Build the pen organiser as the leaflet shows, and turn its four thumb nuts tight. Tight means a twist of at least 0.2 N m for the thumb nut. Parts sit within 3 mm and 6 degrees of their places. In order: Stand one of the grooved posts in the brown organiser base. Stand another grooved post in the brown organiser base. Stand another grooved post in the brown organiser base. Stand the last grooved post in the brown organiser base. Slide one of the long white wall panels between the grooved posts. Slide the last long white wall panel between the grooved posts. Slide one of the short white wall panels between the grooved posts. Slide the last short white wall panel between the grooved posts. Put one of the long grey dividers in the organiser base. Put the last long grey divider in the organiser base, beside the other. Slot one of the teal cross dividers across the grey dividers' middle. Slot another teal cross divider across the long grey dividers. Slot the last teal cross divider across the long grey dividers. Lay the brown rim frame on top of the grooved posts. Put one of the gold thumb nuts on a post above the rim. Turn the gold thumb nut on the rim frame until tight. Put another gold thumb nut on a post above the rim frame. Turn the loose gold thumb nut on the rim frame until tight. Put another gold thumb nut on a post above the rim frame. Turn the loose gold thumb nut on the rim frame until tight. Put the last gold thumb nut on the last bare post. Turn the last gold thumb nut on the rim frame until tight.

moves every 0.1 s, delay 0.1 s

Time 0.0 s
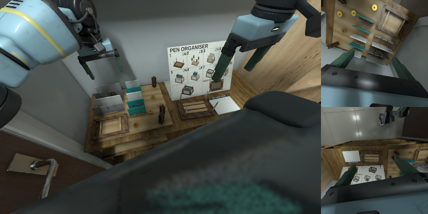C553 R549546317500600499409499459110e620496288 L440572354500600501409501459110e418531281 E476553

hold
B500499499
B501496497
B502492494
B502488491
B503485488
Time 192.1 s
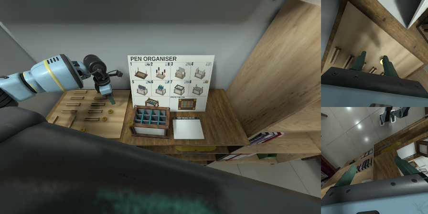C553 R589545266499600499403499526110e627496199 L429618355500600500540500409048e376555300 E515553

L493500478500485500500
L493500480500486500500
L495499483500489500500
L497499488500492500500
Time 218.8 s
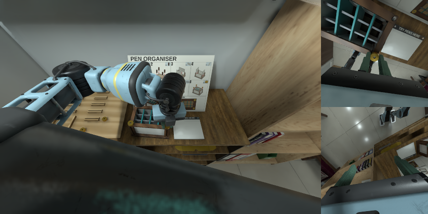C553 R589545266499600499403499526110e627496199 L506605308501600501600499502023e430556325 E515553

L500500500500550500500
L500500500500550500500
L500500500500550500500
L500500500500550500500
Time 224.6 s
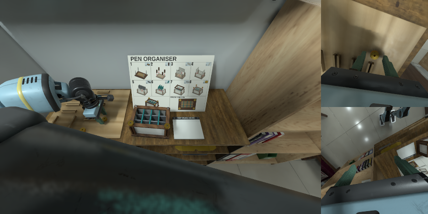C553 R589546266499600499403499526110e627496199 L421628330500600500506500400048e364549285 E515553

hold
L500500500
L500501500500500500460
L500500500500500500460
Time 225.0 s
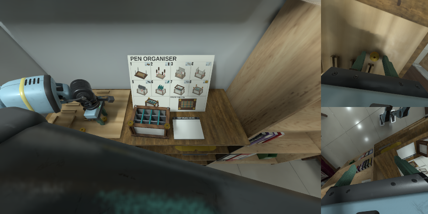C553 R589545266499600499403499526110e627496199 L421629330500600500506500400048e364548286 E515553

L500500500500500500460
hold
hold
hold
L501493500
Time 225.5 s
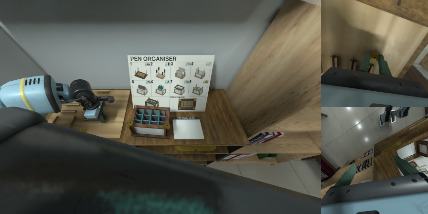C553 R589545266499600499403499526110e627496199 L421629330500600500506500400024e364548286 E515553

L503487500
L506483501500495500500
L509483501500490500500
L512484502500486500500
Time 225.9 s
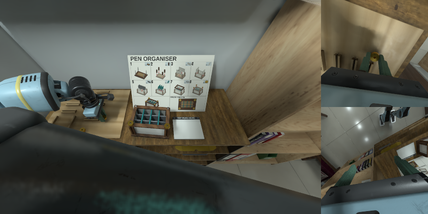C553 R589545266499600499403499526110e627496199 L422624330500600500509500400024e364547286 E515553

L514488502499483500500
L516490502500482500500
L517490502500482500500
L517490502500482500500
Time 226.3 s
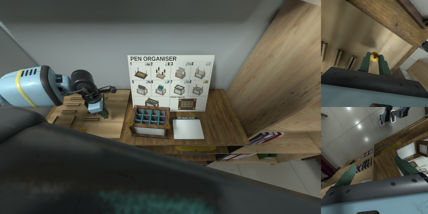C553 R589545266499600499403499526110e627496199 L428619331500600500533500406024e366547289 E515553

L516490502500482500500
L517490502500482500500
L517490502500482500500
L517490503500482500500
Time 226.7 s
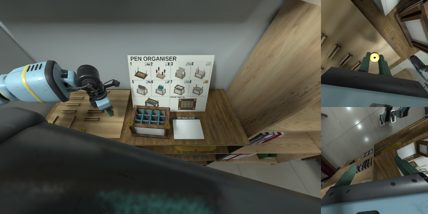C553 R589545266499600499403499526110e627496199 L436614332500600500558500418024e369547294 E515553

L516491502500482500500
L516491502500481500500e510496512
L516490502500482500500
L517489502500482500500
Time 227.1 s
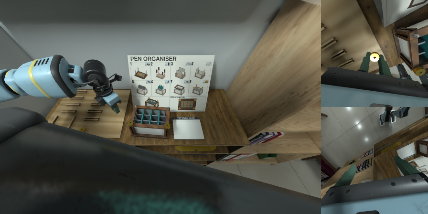C553 R589545266499600499403499526110e627496199 L443610333500600500578500438024e374547299 E515553

L517490502500482500500
L517491502500482500500
L516490502500482500500
L516490502500482500500
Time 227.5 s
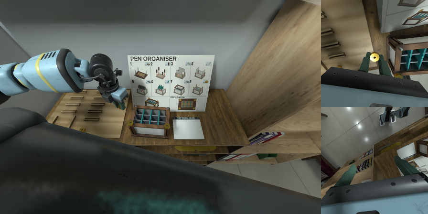C553 R589545266499600499403499526110e627496199 L450605334501600500592499462024e379546304 E515553

L517490502500482500500
L517490502501482501500
L517490502501482501500
L516491502500482500500
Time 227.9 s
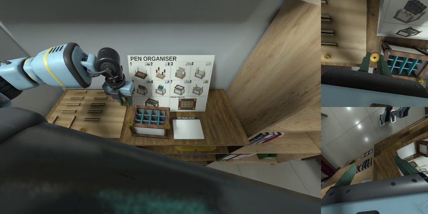C553 R589545266499600499403499526110e627496199 L458601335500600501599500489024e385546309 E515553

L516491502500482499500
L515491502500483500500
L513493502500485500500e511494507
L509499501500490500500
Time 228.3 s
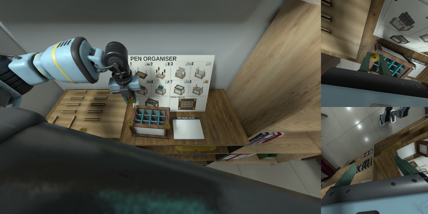C553 R589545266499600499403499526110e627496199 L465597335500600501599500516024e391545314 E515553

L505503501500495500500
L502504500
L501502500
L500501500500500500500
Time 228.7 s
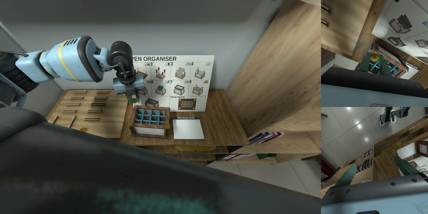C553 R589546266499600499403499526110e627496199 L468597336500600501597500526024e393545315 E515553

hold
hold
L500505499
L500510499
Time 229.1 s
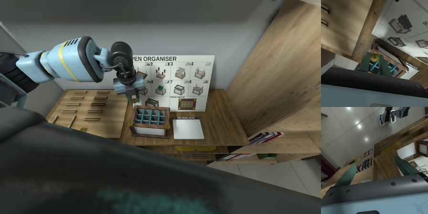C553 R589545266499600499403499526110e627496199 L468598336500600501597499526024e393545315 E515553

L500512499
L500510499
L500508499
L500506500
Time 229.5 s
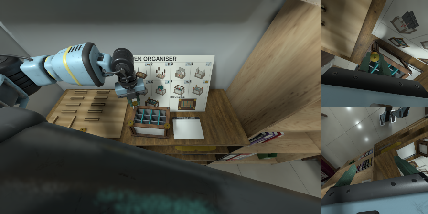C553 R589545266499600499403499526110e627496199 L468603336500600501597500526024e393547315 E515553

hold
L500501500
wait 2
L500501500
L500503500
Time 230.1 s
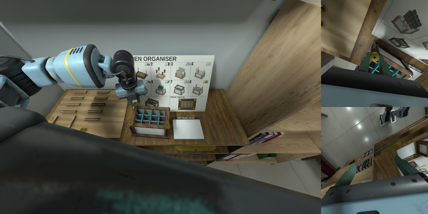C553 R589545266499600499403499526110e627496199 L468604336500600501597500526024e393548315 E515553

L500504500
L500504500500503500500
L500502500500521500500
L500501500500540500500
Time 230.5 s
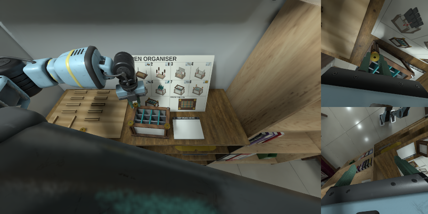C553 R589545266499600499403499526110e627496199 L468605336501600501598499520023e393548315 E515553

L500501500500549500500
L500501500500550500500e500496500
L501501500500550500500
L501501500500550500500
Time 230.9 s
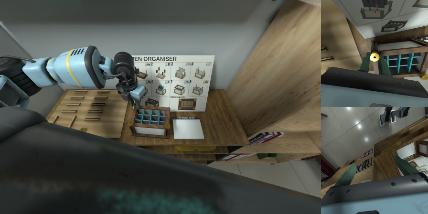C553 R589546266499600499403499526110e627496200 L468605336500600501586500450023e393548315 E515553

L501501500500551500500
L502501500500551500500
L502501499500550499500e500497501
L502501499500550499500
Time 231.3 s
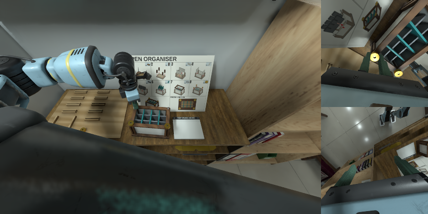C553 R589546266499600499403499526110e627496199 L467605336500600501527501404023e393547315 E515553

L502501498500551500500
L502501498500551500500
L503501497499550499500e501497500
L502501497499550499500
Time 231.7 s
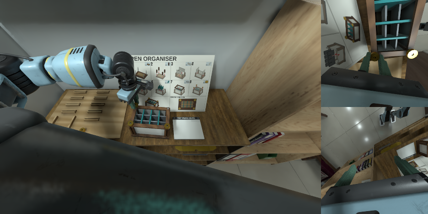C553 R589545266499600499403499526110e627496199 L467605336500600501453501412023e393546315 E515553

L502501497499551500500
L502501496499551500500
L502501496499550500500
L501501496499550500500e500497501
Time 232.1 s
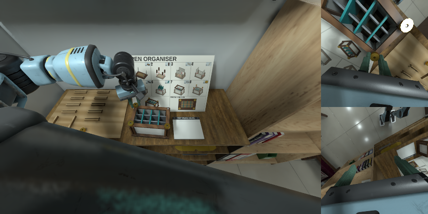C553 R589546266499600499403499526110e627496199 L468605337501600502405501469023e393546315 E515553

L501501495499551500500e501496501
L500501495499551500500e500498500
L500501496499550500500
L500501496499548501500
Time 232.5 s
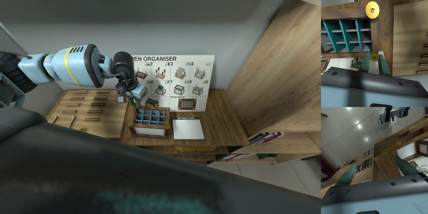C553 R589545266499600499403499526110e627496199 L468605336501600502410500543023e393544315 E515553

L499501496499540501500
L499501497499529500512
hold
L499501498500498501500
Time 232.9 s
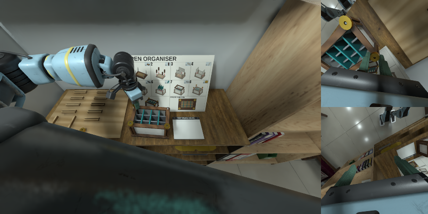C553 R589545266499600499403499526110e627496199 L468605336502600501444500583033e393544315 E515553

L500500499500476501500
L500500500500456500500e500499500
L500500500500448500500
L500499500500447500500
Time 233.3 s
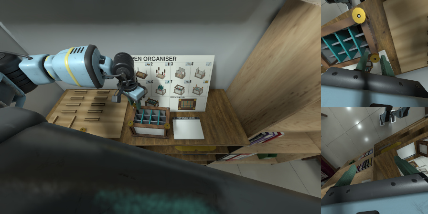C553 R589545266499600499403499526110e627496199 L468605336501600501414500550035e393544315 E515553

L500500500500447500500
L500500500500447500500e500500500
L500500500499446500500
L500499500500447500500
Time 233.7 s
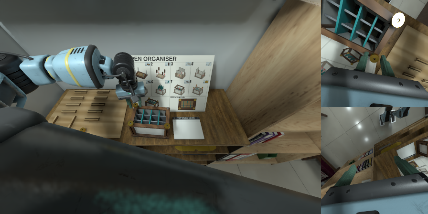C553 R589545266499600499403499526110e627496199 L468605336500600501404501472035e393545315 E515553

L500500500500447500500
L500500500500447500500e500500500
L500500501500447500500
L500499501500447500500
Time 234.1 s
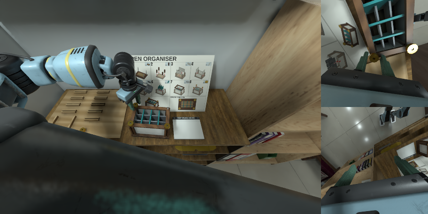C553 R589545266499600499403499526110e627496199 L468605336501600501454501411035e393546315 E515553

L500500500500447500500
L500500500500447500500e500500500
L500500500500447500500
L500500500500447500500
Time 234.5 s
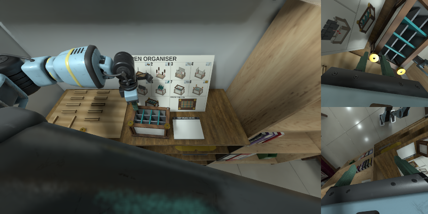C553 R589545266499600499403499526110e627496199 L468605336501600500533500406035e393547315 E515553

L500500500500447500500
L500500500500446500500e500500500
L500500500500446500500
L500499500500447500500
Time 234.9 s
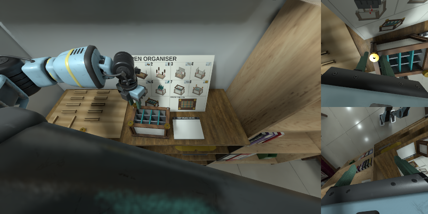C553 R589545266499600499403499526110e627496199 L468605336501600501591499460035e393547315 E515553

L500500500500447501500
L500500500500447501500e501500500
L500500500500447500500
L500499500500447500500
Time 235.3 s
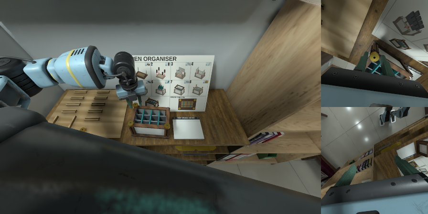C553 R589546266499600499403499526110e627496199 L468605336500600501592499538035e393549315 E515553

L500501500499447500500
L500500501500449500500e501500501
L500500500500458500500
L500499500500470500485
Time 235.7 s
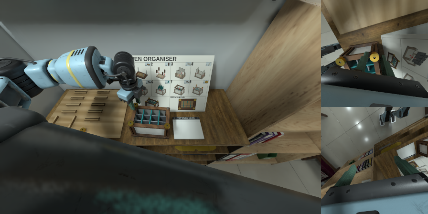C553 R589546266499600499403499526110e627495199 L468605336501600501539499592035e393549315 E515553

L500499500500482500500
L500500500500491500500
hold
hold
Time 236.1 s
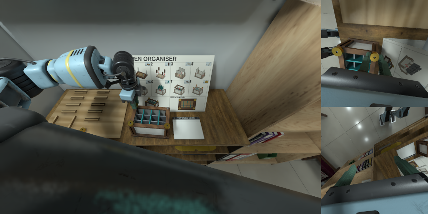C553 R589545266499600499403499526110e627496199 L468605336501600501516499599024e393549315 E515553

L500500500500523500496
L500500500500546500500
L500500500500554500500
L500500500500554500500e500495501
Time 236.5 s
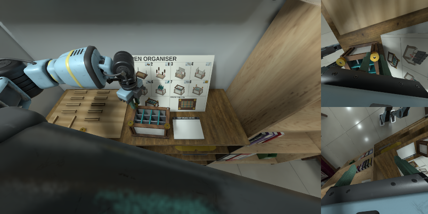C553 R589545266499600499403499526110e627496199 L468605336501600500557499582024e393549315 E515553

L500500500500553500500
L500500500500553500500
L500500500500554500500
L500500500500554500500e500496500
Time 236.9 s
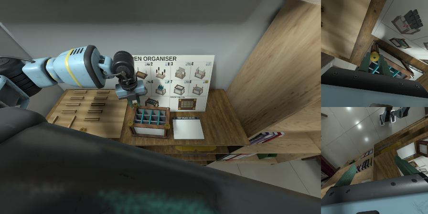C553 R589545266499600499403499526110e627496199 L468605336500600500599500515024e393548315 E515553

L500500500500554500500
L501500500500554500500
L501500500500554499500
L501500500500554499500
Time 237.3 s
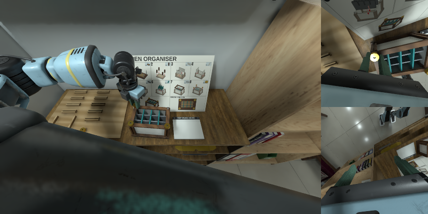C553 R589546266499600499403499526110e627496199 L468605336500600501578500438024e393547315 E515553

L501500500500554500500e501496501
L501500500500554500500
L501500500500554499500
L501500500500554499500
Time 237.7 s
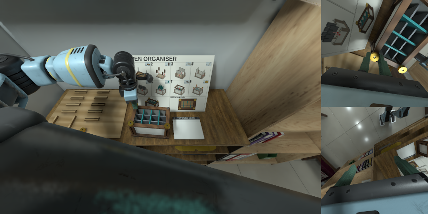C553 R589545266499600499403499526110e627496199 L467605336500600501508501400024e393546315 E515553

L501500500500554500500e500496500
L501500500500554500500
L501500500500554500500
L501500499500554500500
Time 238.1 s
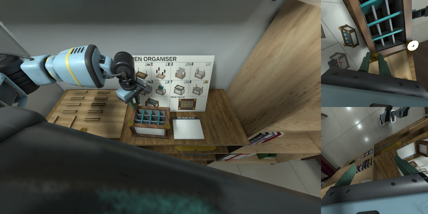C553 R589546266499600499403499526110e627496199 L468605336500600501432501427024e393546315 E515553

L501500499500554500500
L501500499499554500500e500496501
L501500499499554500500
L501500499500554500500
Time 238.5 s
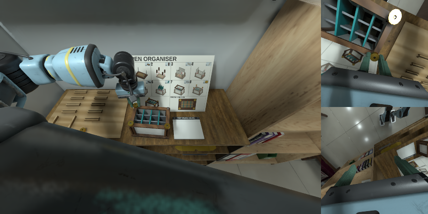C553 R589545266499600499403499526110e627495199 L468605336501600501400501500024e393545315 E515553

L500500499500554500500
L500500499500552500500
L500500499500542500500e500497500
L500500499500530500511
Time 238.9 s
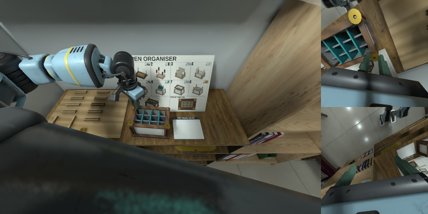C553 R589545266499600499403499526110e627496199 L468605336501600501429500571024e393545315 E515553

hold
L500500500500498500500
L500500500500476500500
L500501500500457500500
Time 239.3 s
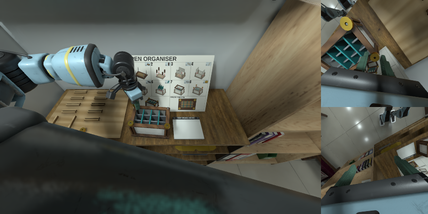C553 R589545266499600499403499526110e627496199 L468605336501600501438500578035e393544315 E515553

L500500500500448500500e500500500
L500500501500447500500
L500500500500447500500
L500500500499447500500
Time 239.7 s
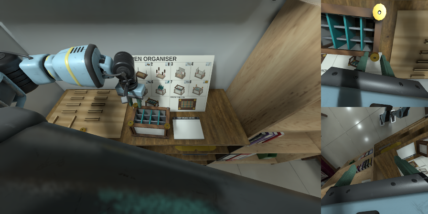C553 R589545266499600499403499526110e627496199 L468605336501600501401500512035e393545315 E515553

L500499500500447500500e500499500
L500500500500447500500
L500500500500446500500
L499501500500446500500
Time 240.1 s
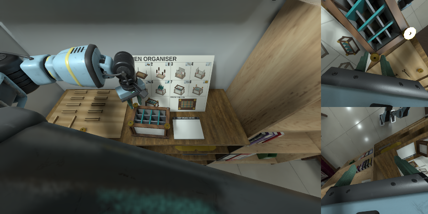C553 R589546266499600499403499526110e627496199 L468605336501600501423501436035e393545315 E515553

L500500500500447500500e499500500
L500500500500447500500
L500500500500447500500
L500500500500447500500
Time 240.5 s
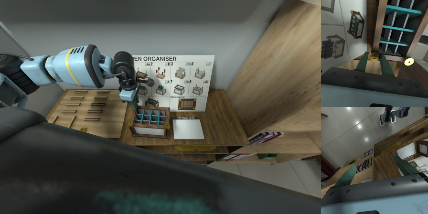C553 R589545266499600499403499526110e627496199 L468605336500600501493501400035e393546315 E515553

L500500500500447500500e500500500
L500500500500447500500
L500500500500447500500
L500500500500447500500
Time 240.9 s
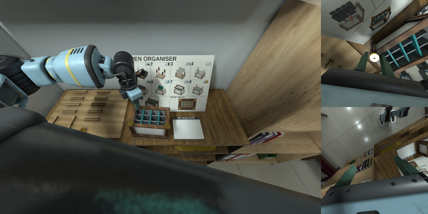C553 R589545266499600499403499526110e627496199 L468605336501600501568500426035e393547315 E515553

L500500500500447500500e501500500
L500500500500447500500
L500500500500447500500
L500501500500447501500
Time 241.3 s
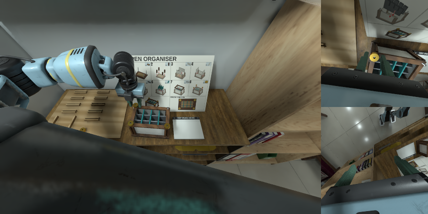C553 R589546266499600499403499526110e627496199 L468605336501600501600499498035e393548315 E515553

L500500500500447501500
L500500500500447500500e500500500
L500500500500447500500
L500500500500448500500
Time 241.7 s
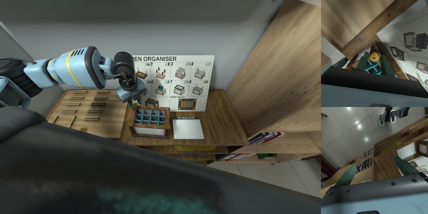C553 R589546266499600499403499526110e627496199 L468605336500600501570499571035e393549315 E515553

L500500500500458500500
L500500500500470500486
L500500500500482500500
L500500500500491500500
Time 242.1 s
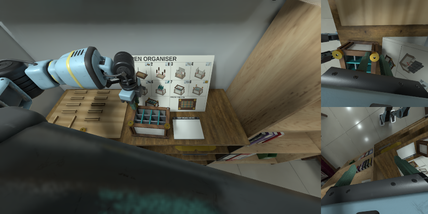C553 R589546266499600499403499526110e627496199 L468605336500600501521499598025e393550315 E515553

hold
hold
L500500500500500500496
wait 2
L500500500500523500500e500495501
L500500500500546500500
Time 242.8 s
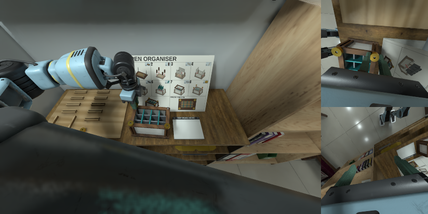C553 R589546266499600499403499526110e627496199 L468605336500600501516499599024e393550315 E515553

L500500500500553500500
L500500500500554500500
L500500500500554500500
L500500500500554500500e499495500
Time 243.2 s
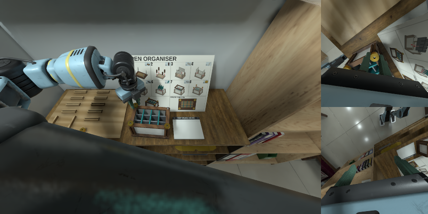C553 R589545266499600499403499526110e627496199 L468605336501600501579499561024e393549315 E515553

L500500500500554500500
L500500500500554500500
L500500500500554500500
L500500500500554500500
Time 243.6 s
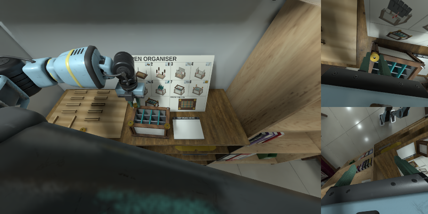C553 R589545266499600499403499526110e627496199 L468605336500600501599500484024e393548315 E515553

L501500500500554500500e500496501
L501500500500554500500
L501500500500554500500
L501500500500554499500
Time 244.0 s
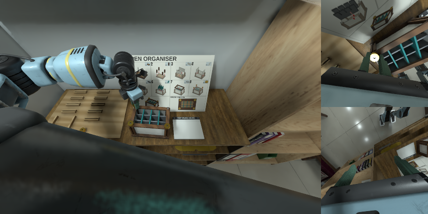C553 R589545266499600499403499526110e627496199 L468605336500600501556501417024e393547315 E515553

L501500500500554499500e498496499
L501500500500554500500
L501500500500554500500
L501500500500554500500
